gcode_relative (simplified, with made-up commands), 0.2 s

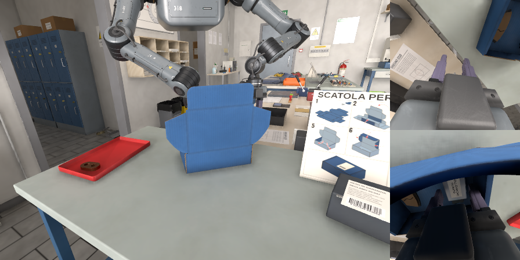R 396 -73 43, 0 0 -100, 0 -100 0, 63. L 300 210 142, 9 -1 -100, -1 -100 1, 40. Base. Camera 1039 -203 377, -92 18 -35, 20 98 -4

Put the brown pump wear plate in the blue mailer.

T1 G91 G1 X-4.1 Y-1.4 Z42.8 A0.1 B-0.1 C0.3 S63.2
